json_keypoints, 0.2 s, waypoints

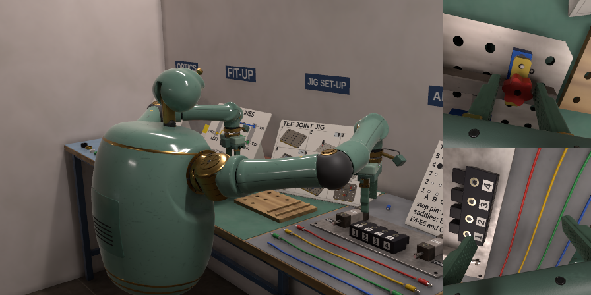R 480 -425 172, 0 -1 -100, -89 -45 1, 110. L 564 307 113, 0 0 -100, -6 -100 0, 44. Base. Camera -697 -1320 707, 58 78 -25, 80 -60 -4
{"right": {"points": [480.1, -423.9, 291.6, 537.8, -395.4, 171.3, 421.7, -453.9, 172.0]}, "left": {"points": [563.6, 307.0, 233.4, 561.7, 275.5, 113.3, 565.3, 339.0, 113.5]}, "base": [0.0, 0.0, 0.000]}

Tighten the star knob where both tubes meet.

{"right": {"points": [480.0, -424.1, 291.6, 537.7, -395.6, 171.3, 421.6, -454.1, 172.0]}, "left": {"points": [564.3, 307.1, 233.5, 578.7, 279.1, 113.5, 549.3, 335.5, 113.6]}}
